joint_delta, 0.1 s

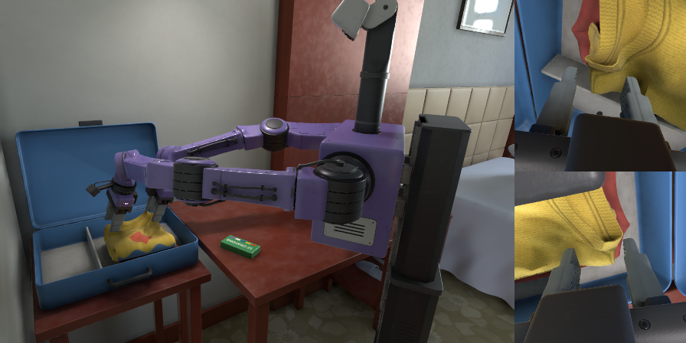R joints 93 -11 65 38 -63 -71 10, 675 64 99, 36 6 -93, 82 -50 29, 46. L joints 89 15 77 43 -74 -75 -66, 740 172 99, 37 5 -93, -82 50 -29, 46. Torso joints 659. Base. Camera -8 846 587, 36 -88 -32, -92 -39 4

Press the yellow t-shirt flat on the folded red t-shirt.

R536488535481576407509500 L534519536516555390509500 T501 B500500500
